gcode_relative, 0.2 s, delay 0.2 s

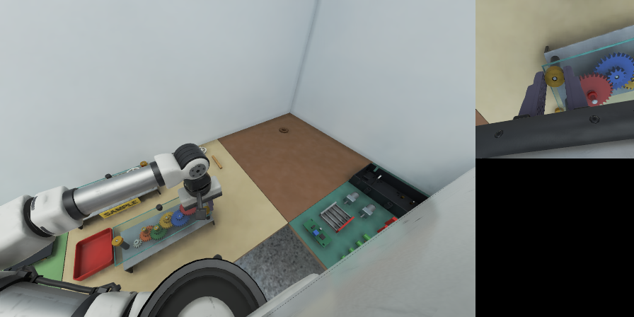R 514 -49 110, 0 0 -100, -2 100 0, 24. Base. Camera 243 -35 592, 64 -31 -71, -43 -90 0

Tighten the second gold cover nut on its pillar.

G91 G1 X-0.4 Y0.1 Z-0.2 A0.0 B0.0 C-23.1 S0.0
